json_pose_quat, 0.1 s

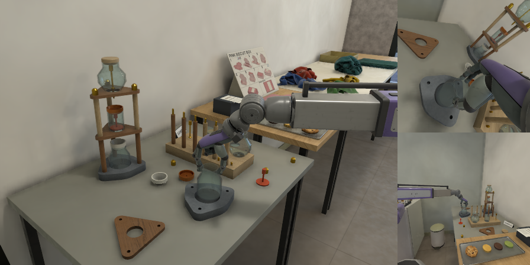R 807 122 126, 0 0 -100, 100 0 0, 46, tips 15 14 122, 24 76 123, 6 76 123, -8 29 64, -17 31 57. Base. Camera 558 880 587, 32 -86 -40, -93 -36 2
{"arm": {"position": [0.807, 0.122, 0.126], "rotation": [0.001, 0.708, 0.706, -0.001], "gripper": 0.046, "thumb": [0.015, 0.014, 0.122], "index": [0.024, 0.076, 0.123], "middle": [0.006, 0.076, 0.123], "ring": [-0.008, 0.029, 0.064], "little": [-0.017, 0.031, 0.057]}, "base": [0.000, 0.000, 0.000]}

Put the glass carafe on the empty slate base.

{"arm": {"position": [0.808, 0.122, 0.125], "rotation": [0.000, 0.708, 0.706, -0.004], "gripper": 0.032, "thumb": [0.016, 0.033, 0.118], "index": [0.023, 0.065, 0.122], "middle": [0.006, 0.065, 0.120], "ring": [-0.008, 0.029, 0.063]}}
